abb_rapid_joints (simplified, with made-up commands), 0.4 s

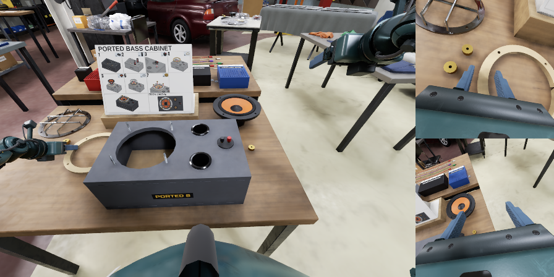R joints 111 70 -92 114 -121 70 57, 552 -345 378, 82 -12 -56, -15 -99 -1, 90. L joints 65 59 -90 48 -59 23 -33, 622 559 31, 72 -2 -70, -1 -100 1, 46. Torso joints 380. Base. Head -2 43. Camera 112 -3 534, 74 -3 -68, -4 -100 0
T_ROB_R: MoveAbsJ [111.3,70.4,-91.6,114.4,-120.9,70.2,57.2], v10, fine, tool0;
T_ROB_R: g_MoveTo 90.1;
T_ROB_L: MoveAbsJ [64.8,59.0,-89.8,47.7,-58.6,22.6,-33.2], v10, fine, tool0;
T_ROB_L: g_MoveTo 45.8;
Set_torso [379.9];
Set_base [0.0,0.0,0.0];
Set_head [-2.0,42.6];

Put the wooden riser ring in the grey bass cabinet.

T_ROB_L: MoveAbsJ [61.5,56.8,-86.3,43.8,-55.5,23.1,-38.7], v40, fine, tool0;
Set_base [0.0,0.2,0.0];
